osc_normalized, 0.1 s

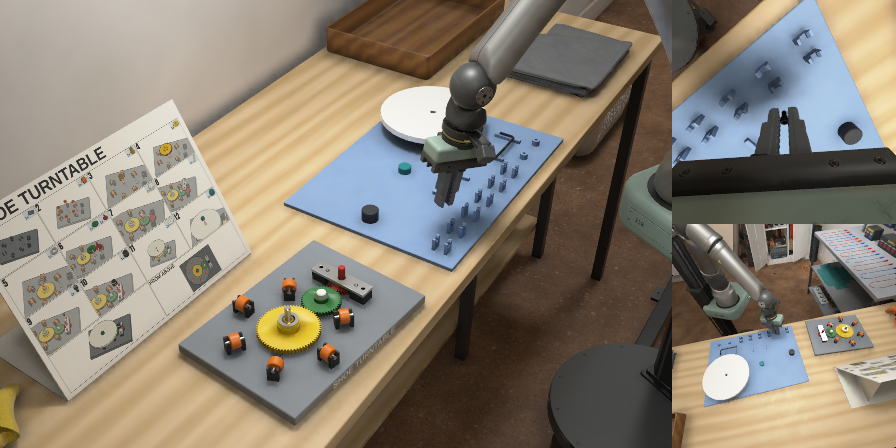R 453 -202 68, 15 -4 -99, 99 -7 15, 8. Base. Camera 1254 827 1003, -39 -69 -61, -87 50 -1

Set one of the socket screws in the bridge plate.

[0.130, 0.067, 0.007, -0.046, 0.008, 0.074, 1.00, 0.000, 0.000, 0.000]
